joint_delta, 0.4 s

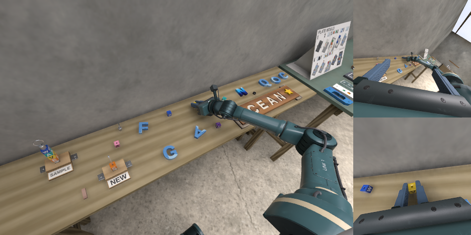R joints 49 73 -61 91 -131 28 36, 598 -456 25, 83 0 -56, 0 -100 0, 19. L joints 21 53 23 130 -59 66 5, 352 203 338, 37 -93 -7, -85 -37 38, 110. Torso joints 288. Base. Camera 218 28 632, 46 -44 -77, -61 -79 9

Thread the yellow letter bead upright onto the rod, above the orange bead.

R565522492548726520256491 B500500500
